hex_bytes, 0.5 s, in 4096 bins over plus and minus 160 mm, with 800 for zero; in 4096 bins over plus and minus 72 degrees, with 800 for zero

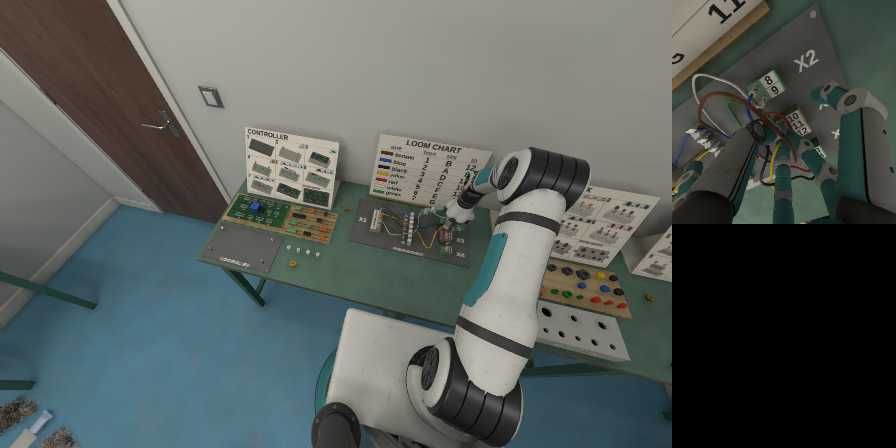R 466 840 548, 0 100 0, -18 0 -98, 0, tips 0 -9 146, 59 -19 147, 5 4 144, -6 6 145, -110 -35 131. Base. Camera 1761, 0 83 55, 100 0 0

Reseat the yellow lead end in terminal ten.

7F97F177F800800800FFF800800800800800800800800800800800800800800800800800800
